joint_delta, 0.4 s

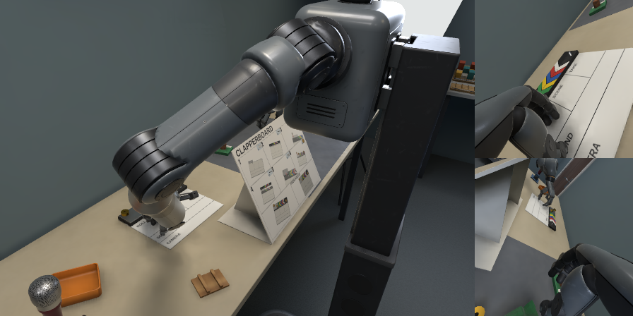R joints 26 98 -88 98 11 30 28, 390 -437 138, 18 -2 -98, 45 89 7, 39, tips 17 19 123, 26 74 125, 6 74 125, -13 40 66. L joints 33 58 -91 93 -12 -20 84, 457 171 20, 0 0 -100, -85 53 0, 37, tips 17 -20 123, 26 -74 125, 6 -74 125, -13 -40 66. Torso joints 854. Base. Camera -115 779 711, 41 -77 -49, -87 -49 4

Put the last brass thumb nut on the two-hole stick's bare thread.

R457542506484370585625501t500500500i500500500m500501500r500500500 L498491498486501504499503t499500500i501495500m500499501r500500499 B500500500
